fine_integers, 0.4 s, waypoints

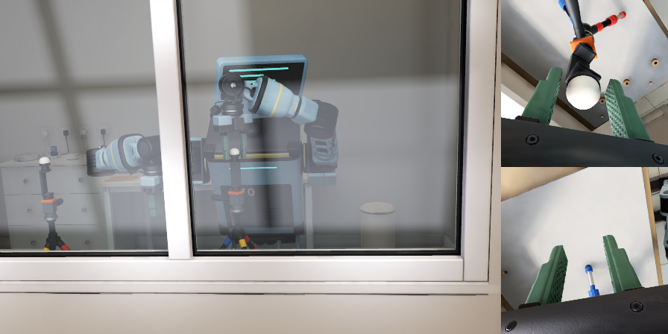R 433 -288 218, 0 -1 -100, -99 10 0, 38. L 475 -19 400, 0 0 -100, -56 83 0, 46. Base. Camera 2051 221 643, -98 -12 -17, -11 99 -4
43261,-28825,21755,20969,-23296,119,3807,47530,-1859,40007,-9115,30034,-5,4570,0,0,0

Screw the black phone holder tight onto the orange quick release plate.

43253,-28816,21736,20969,-23294,122,3807,47547,-1928,39950,4264,31143,72,4570,-6,1,-2
